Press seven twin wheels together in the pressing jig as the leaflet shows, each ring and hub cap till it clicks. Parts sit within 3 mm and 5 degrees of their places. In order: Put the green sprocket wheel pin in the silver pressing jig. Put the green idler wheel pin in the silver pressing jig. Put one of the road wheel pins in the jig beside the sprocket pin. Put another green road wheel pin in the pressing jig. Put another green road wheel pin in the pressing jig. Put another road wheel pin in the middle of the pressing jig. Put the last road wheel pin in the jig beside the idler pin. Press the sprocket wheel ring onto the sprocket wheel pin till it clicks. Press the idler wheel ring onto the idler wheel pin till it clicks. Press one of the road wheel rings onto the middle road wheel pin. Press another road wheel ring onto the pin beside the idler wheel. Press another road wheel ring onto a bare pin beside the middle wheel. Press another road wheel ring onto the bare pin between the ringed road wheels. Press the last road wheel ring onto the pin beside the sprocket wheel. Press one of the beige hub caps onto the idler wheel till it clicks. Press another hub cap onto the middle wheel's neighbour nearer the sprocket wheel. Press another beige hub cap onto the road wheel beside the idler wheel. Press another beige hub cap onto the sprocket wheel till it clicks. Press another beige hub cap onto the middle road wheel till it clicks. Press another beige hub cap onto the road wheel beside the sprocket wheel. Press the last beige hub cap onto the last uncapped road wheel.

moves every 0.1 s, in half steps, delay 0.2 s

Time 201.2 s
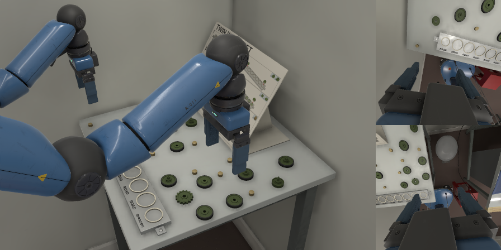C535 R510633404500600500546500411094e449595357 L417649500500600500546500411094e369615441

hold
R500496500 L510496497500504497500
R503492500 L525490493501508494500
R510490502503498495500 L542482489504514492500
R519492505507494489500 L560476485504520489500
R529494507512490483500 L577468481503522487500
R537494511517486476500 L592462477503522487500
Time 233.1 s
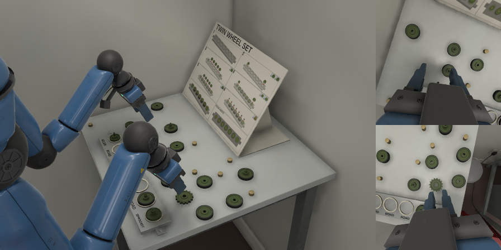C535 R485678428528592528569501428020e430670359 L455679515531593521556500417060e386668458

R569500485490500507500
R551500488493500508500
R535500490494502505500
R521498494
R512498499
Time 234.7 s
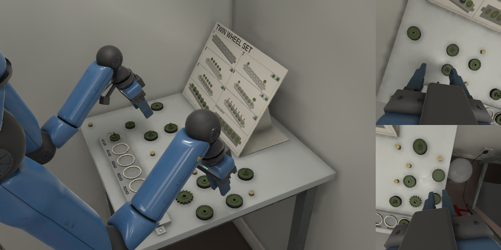C535 R510674423519597518569500428020e447660370 L455674515531593521556500417060e386664458

R501460502e500460500 L500460500e500460500
R500460500e500460500 L500460500e500460500
R500460500e500460500 L500458500e500460500
R500460500e499460498 L500460500e500460500
R500460500e499460498 L500462500e499460498
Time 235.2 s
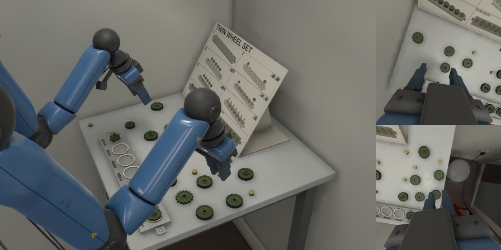C535 R510661423519597518569500428020e448649370 L455662515531593521556500417060e387652459

R500464500e498460497 L500464500e498460497
R500474500e494464495 L500474500e494462495
L499488498
R499498498
hold
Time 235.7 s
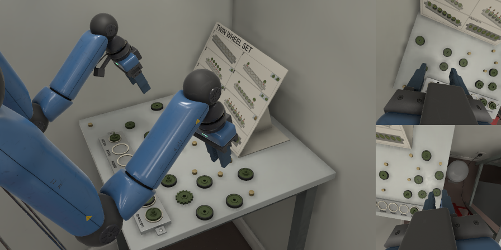C535 R510651423519597518569500428020e447638370 L455652515531593521556500417060e386641458

L501498502
hold
R498500501500500500504 L500500500500502500464
R490506507498500501500 L504506499500506503500
R481514515495500504500 L510514500498510507500
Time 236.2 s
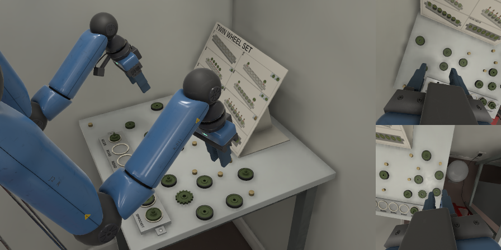C535 R510651423519597518569500428020e447637370 L455652515531593521556500417060e386641458

R470524523495500506500 L517526499497516512500
R460534533493500508500 L524536499494520515500
R449542542493500508500 L533544500494520515500
R441548548493500508500 L538550501497522515500
R438552550493500508500 L538554501497522515500
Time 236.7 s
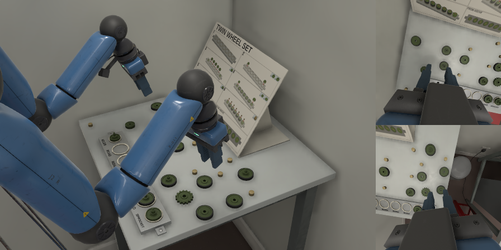C535 R504657428515598514569500428024e445638371 L459658515525596515545502411029e390639461

R436552552493500508500 L537554499494522515500
R439552552493500508500 L537554499494522515500
R441552551493498508500 L536554500495520514500
R446550544495498509500 L530550500495522514500
R454546535495500509500 L523544500495522514500
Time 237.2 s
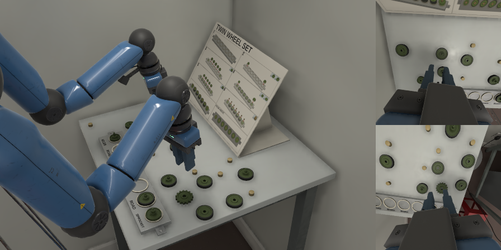C535 R487671442508600506569499427024e440638375 L469673515512599505525502403024e400635466

R467540526493500508500 L516536501497518512500
R476534518496500505500 L510530500497514510500
R487526510498500504500 L504522499
R495518504 L502514499498502501500
R498510501 L500506500500500500500
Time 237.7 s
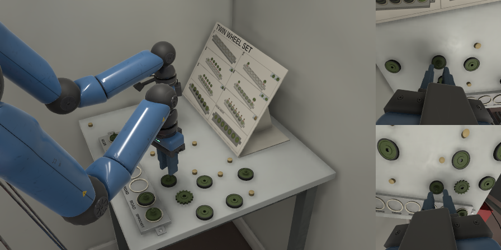C535 R476684451501600500569500428024e439636381 L475685515500600500507500400024e409631470

R499506498 L500502500
R500502500 L499502498
hold
hold
hold
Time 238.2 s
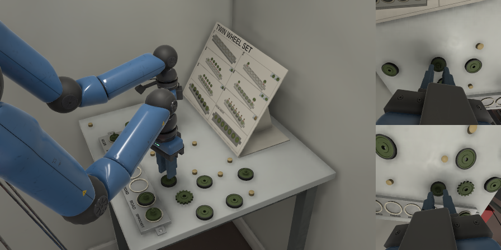C535 R475687451500600500569500428024e439636381 L475687515500600500506500400024e409630470

R500506500
R501514502
R500518500
R500518500502500499476
R500514500
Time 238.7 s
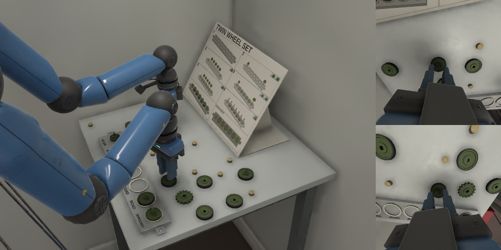C535 R475689452500600500569500428024e439636381 L475687515500600500506500400024e409630470

R500508500
hold
hold
hold
hold
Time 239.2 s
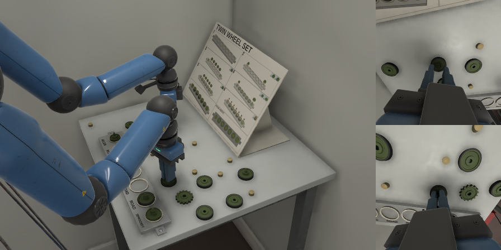C535 R475692452500600500569500428007e438636381 L475687515500600500506500400024e409630470

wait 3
R500488500
R499476498
R494460499
R485450497
R460450488
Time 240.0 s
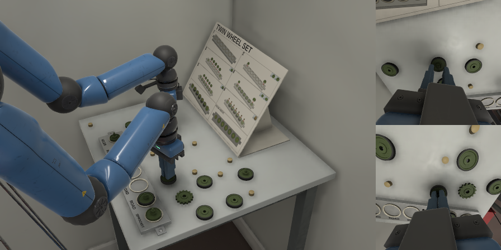C535 R475688452500600500569500428006e438636381 L475687515500600500506500400024e409630470

R435462477
R426482476
R433504478
R451520485498500501500
R467526490
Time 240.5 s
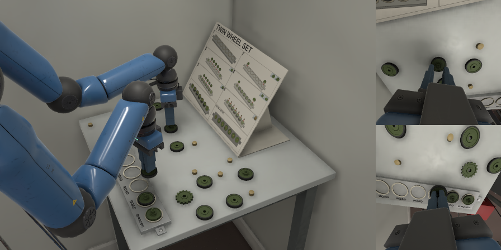C535 R461679447501600501569500428006e433639376 L475687515500600500506500400024e409630470

R484524495
R494520499
R498512501
R499506498
hold
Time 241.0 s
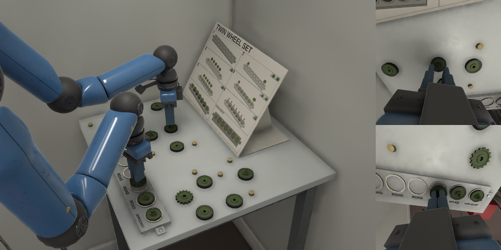C535 R455685446500600500569500428006e430640371 L475687515500600500506500400024e409630470

R500500500
hold
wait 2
R501508502510500490500 L500506500
R500514503517500482500 L502514499
R498512497513500487500 L500518497
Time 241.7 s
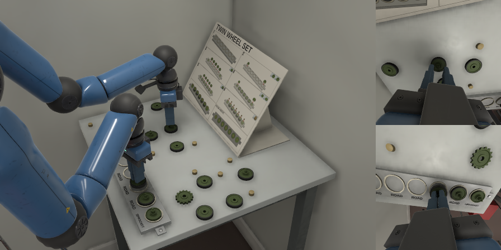C535 R455686446501600501569500428006e429640371 L475687515500600500506500400024e409630470

R496506495 L499518498500500500476
R498506497495500506500 L500514500
R500506500487500513514 L501508502
R500506500487500513500
R500504500492500509500
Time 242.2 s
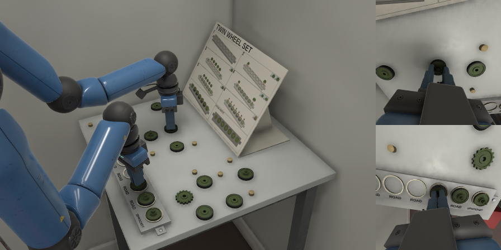C535 R454688445505600506569500428006e427641366 L476692515500600500506500400023e409630470

R500502500
hold
R500496500
hold
hold
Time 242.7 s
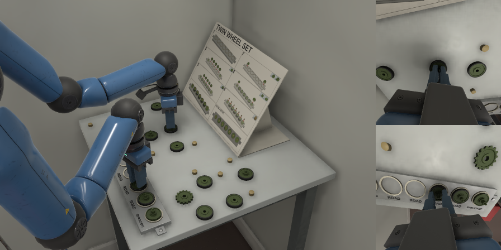C535 R454689446500600500569500428020e429640370 L475692515500600500506500400007e409630470

hold
R500490500 L500488500
R503480500 L499476498
R514470502 L495462494
R528466504500500497500 L489452486
R556472507 L473452465
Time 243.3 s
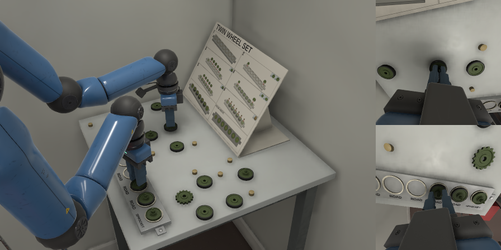C535 R455687446500600500569500428020e429640371 L475690515500600500506500400007e409630470

R581484511503500498504 L454462444
R593492512 L446478433
R591496510502500496500 L444490427
R593498512504500495500 L441498427
R593498512504500495500 L441502427
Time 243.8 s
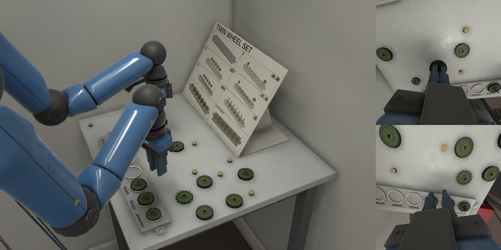C535 R472681448502600502569500428020e436638377 L466679504500600500506500400007e400636462

R593498512504500495500 L441502427
R593500512 L442504428
R591500510504502495500 L447510435
R593498512 L457514445
R593500512505500496500 L468518459
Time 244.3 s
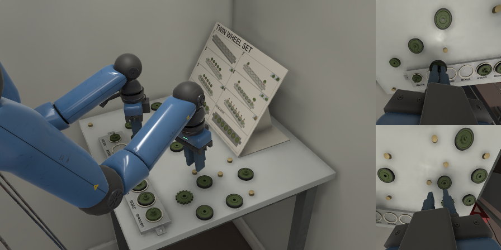C535 R498681451505600505569500428024e448632385 L450679483500600500506500400007e381642450

R591500513 L478522471
R581506511504500495500 L488522484
R569508510504500495500 L495518494
R552514508 L499512498
R536516505502500496500 L500506500
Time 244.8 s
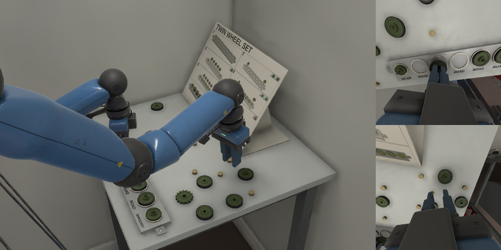C535 R522681455508599508569500428024e463622392 L442684473500600500506500400007e370643444

R520518503
R508516501502500499500 L500500500
R503510500
hold
hold
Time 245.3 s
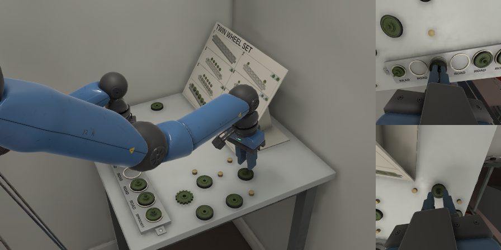C535 R532686456510599509569500428024e469616395 L442686473500600500506500400007e370643444

hold
R498508501 L500508500502500486500
R498516501 L499516498503500475500
R499518498 L494512499501500482500
R499518498500500500476 L493506500
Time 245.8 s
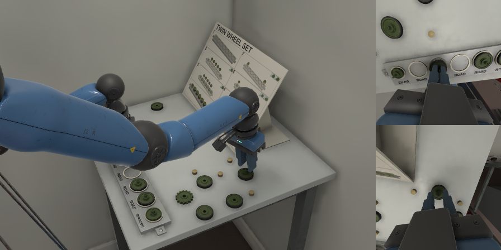C535 R532688456510599509569500428024e469616395 L443687473506600500506500400007e368643443

R500514500 L496506498499500508500
R501508502 L500506500499500518513
R501504502 L500506500499500518500
L500504500500500513500
hold
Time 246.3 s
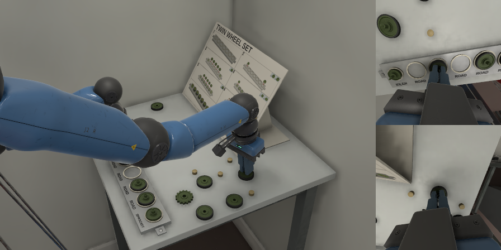C535 R532691456510599509569500428007e470614396 L442689473504600500506500400008e366643442

L500498500
L500498500
hold
hold
hold
hold
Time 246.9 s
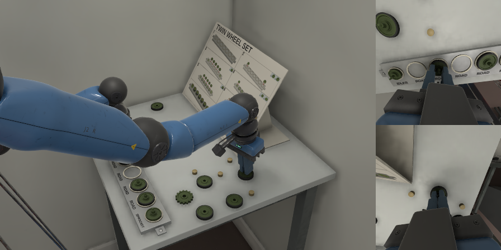C535 R531691456510599510569500428006e470614396 L442689473500600500506500400020e369643443

hold
L502496499500500500504
L502494499500500500480
hold
hold
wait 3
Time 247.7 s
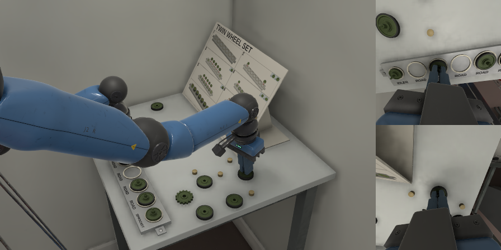C535 R531691456510599510569500428006e470614396 L442689473500600500506500400007e369643444

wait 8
L500492500
L500486500
L500486500501500504500
L500490500499500508500
L501494502499500511500
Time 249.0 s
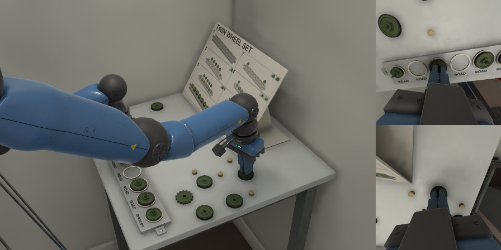C535 R531691456510599510569500428006e470614396 L442687473500600500506500400007e369643444

L501498502499500508500
L500500500499500506500
hold
hold
hold
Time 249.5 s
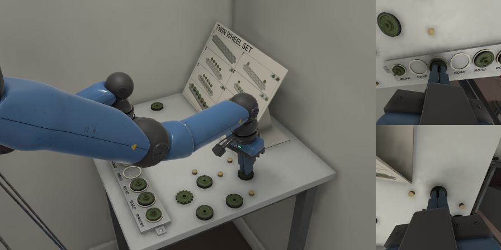C535 R531691456510599510569500428006e470614396 L442686473493600499506500400007e373643445

hold
L500498500
L500498500502500499500
L500498500501500494500
L500498500500500493500
L500498500501500492500
L499500498501500492500
L500500500501500494500
